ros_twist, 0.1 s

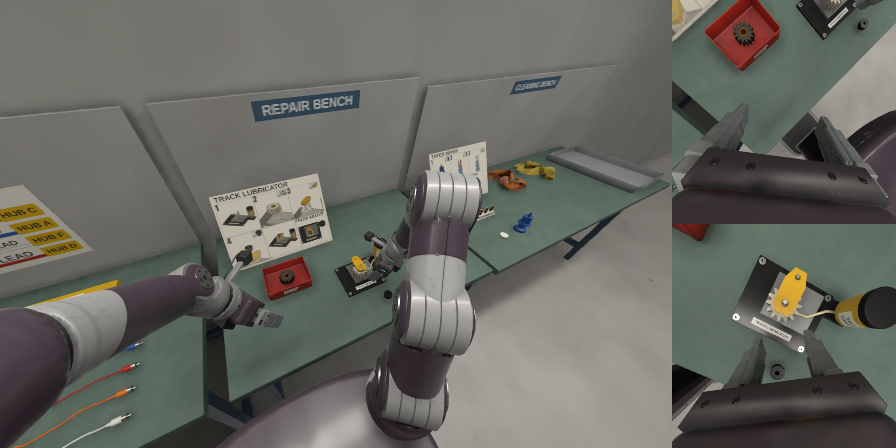R 396 -351 91, 33 11 -94, 61 -78 13, 54. L 327 25 225, 19 -35 -92, -80 -59 6, 94. Base. Camera 18 -35 735, 68 -30 -67, -40 -92 0

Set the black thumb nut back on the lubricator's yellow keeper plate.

right_twist: {linear: {x: -0.135, y: -0.046, z: -0.086}, angular: {x: -0.40, y: 0.60, z: 0.94}}
right_gripper: {position: 0.054}
left_twist: {linear: {x: 0.000, y: 0.000, z: 0.000}, angular: {x: 0.00, y: 0.00, z: 0.00}}
left_gripper: {position: 0.094}
cmd_vel: {linear: {x: 0.000, y: 0.000}, angular: {z: 0.00}}
